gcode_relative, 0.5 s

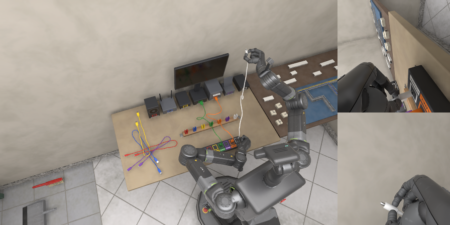R 607 -277 544, 92 34 -19, 35 -94 1, 0, tips 18 34 106, 19 55 108, 6 44 64, -10 43 57, -22 42 52. L 323 -157 69, 84 -17 -52, 19 98 -1, 0, tips 14 -38 124, 16 -54 126, 6 -43 71, -10 -40 63, -21 -39 57. Base. Camera 36 474 1461, 44 -20 -88, -48 -88 -4

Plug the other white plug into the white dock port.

T1 G91 G1 X0.0 Y0.0 Z0.0 A0.0 B0.0 C0.0 S0.5
T2 G91 G1 X-0.3 Y0.0 Z-1.2 A0.0 B0.0 C0.0 S0.3
T2 M100 (thumb) -0.4 -1.4 -0.5
T2 M100 (index) 0.1 1.3 -0.7
T2 M100 (middle) 0.0 -0.1 -5.2
T2 M100 (ring) 0.2 -0.8 -4.8
T2 M100 (little) -0.9 -1.1 -3.5
